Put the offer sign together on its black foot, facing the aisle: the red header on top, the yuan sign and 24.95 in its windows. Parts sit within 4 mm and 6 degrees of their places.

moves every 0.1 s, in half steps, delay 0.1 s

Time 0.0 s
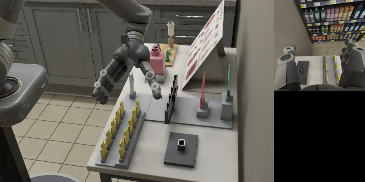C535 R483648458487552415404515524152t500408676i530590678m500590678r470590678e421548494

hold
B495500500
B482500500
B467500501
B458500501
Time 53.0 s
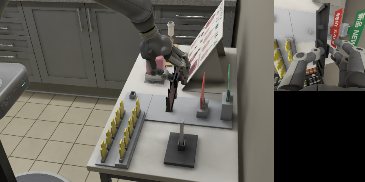C535 R518663501535594499591466475008t500505669i530554678m500536680r470554678e408553483

R505466406500500500500
R510478404
R513488405e500512454
R514498411
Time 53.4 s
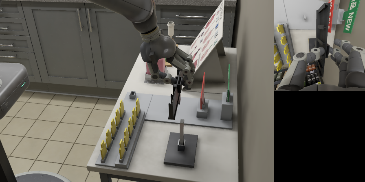C535 R519655481535594499591466475008t500505669i530554678m500536680r470554678e405552475

R511504421
R510508443
R506512463
R503510481
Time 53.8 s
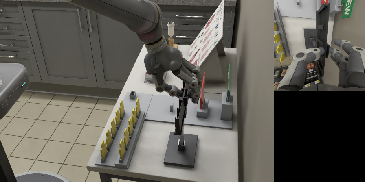C535 R522656464534594499591466475008t500505669i530554678m500536680r470554678e406555467

hold
hold
R498498501
hold
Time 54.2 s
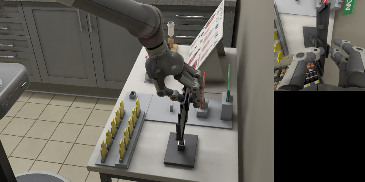C535 R522657462535594499591466475008t500505669i530554678m500536680r470554678e407556466

hold
R498498501497502508500
R499498503494504516500
hold
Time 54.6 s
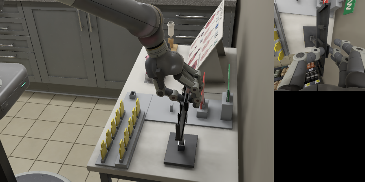C535 R522657462532595498591468475008t500505669i530554678m500536680r470554678e407556467

hold
R497496497498500501500
hold
hold
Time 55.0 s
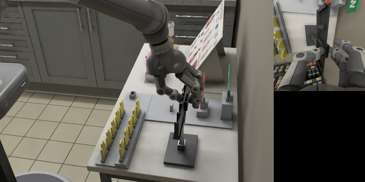C535 R522657462528596495593472475008t500505669i530554678m500536680r470554678e410557468

R500504500502500499500
R500510500
R500518500503500501500
R500524500
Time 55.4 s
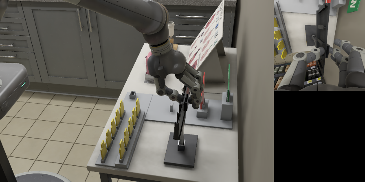C535 R522658462528596496593472475008t500505669i530554678m500536680r470554678e410558468

R500526500
R500526500
R498520501
R498514501
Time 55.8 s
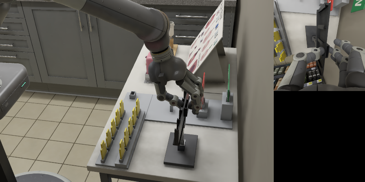C535 R522664462527596497593473474008t500505669i530554678m500536680r470554678e412560467

hold
hold
hold
Rt500493504m500503500
Rt500488506m500505500
